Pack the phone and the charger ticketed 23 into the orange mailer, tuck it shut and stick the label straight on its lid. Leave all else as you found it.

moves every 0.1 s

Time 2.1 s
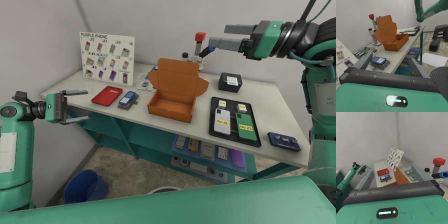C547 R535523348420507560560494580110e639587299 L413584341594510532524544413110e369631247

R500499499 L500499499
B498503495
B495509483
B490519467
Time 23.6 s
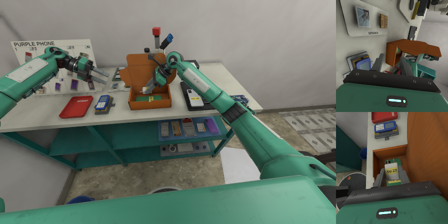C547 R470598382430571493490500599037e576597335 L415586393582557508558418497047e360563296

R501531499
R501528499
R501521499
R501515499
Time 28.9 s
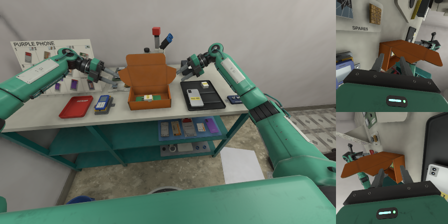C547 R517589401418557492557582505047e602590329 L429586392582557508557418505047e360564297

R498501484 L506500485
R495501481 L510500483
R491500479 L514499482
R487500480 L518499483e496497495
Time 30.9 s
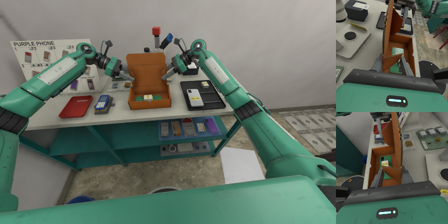C547 R491583395419558493490497599049e588593334 L455580390582557509510502400048e368570304

R497503492514500502500 L505501491511500501497
R501504492520500503500 L502503489515500501509
R502505491524501503500 L501504488518500502490
R502506491526501503500 L501506488519500502509
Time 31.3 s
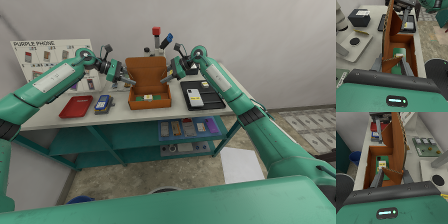C547 R490584392417556506490476596049e594599330 L457582387581556519510519402048e363573298

R503506492526500503497e514522482 L501506488518500502500
R502505492524500503508 L501507489517501502500
R502504493521501503500 L501506491516500502500
R502503494517501502500 L501505493512500502500
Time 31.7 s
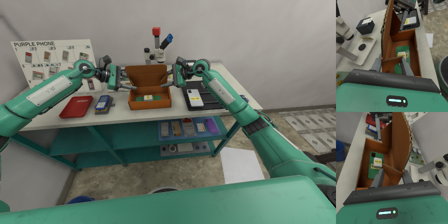C547 R491588388415546526492440580047e600607323 L457585383579550535509547412048e357577291

R501502496512500502500 L501503496508500501500
R501501498506500501500 L500502498504500500500
hold
hold
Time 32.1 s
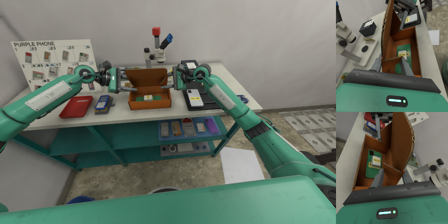C547 R491588388415542531493432573047e601609320 L457586382579548538508553416048e356578289

L500499499
hold
R500499499500500500490 L500499499501500500512
R500499499500500500490
R500499499500500500490
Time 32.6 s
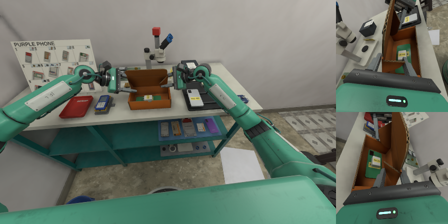C547 R491588388415542531493432573034e601609320 L457587382579548539508554416060e356578288

R500500499500500501490
R500501499500500501490
R500501498500500500490
R500501498500500500490
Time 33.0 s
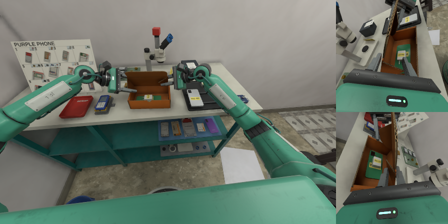C547 R491588388415542531493432573017e601609320 L457586382579548539508554416060e356578288

R500500499501500500490
R500501499500500500492
R500501498500500500494
R500502498500500500495
